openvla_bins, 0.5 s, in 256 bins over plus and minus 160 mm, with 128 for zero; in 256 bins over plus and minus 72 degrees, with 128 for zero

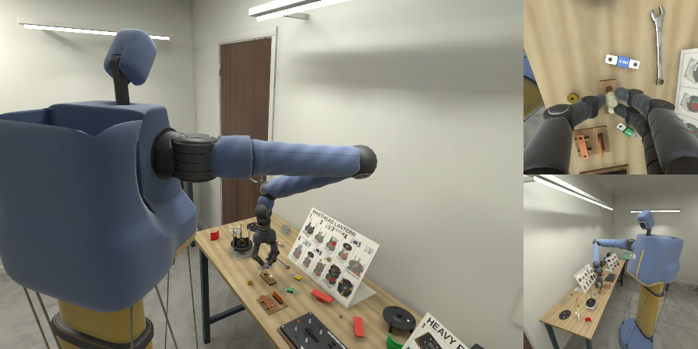R 18 409 1419, 4 93 36, 93 -17 34, 11, tips 0 -18 177, 15 15 178, -15 16 179. Base. Camera 1780, 3 -95 -32

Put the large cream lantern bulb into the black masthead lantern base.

127 122 127 128 128 128 0 128 128 128 128 128 128 128 128 128 128 128 128
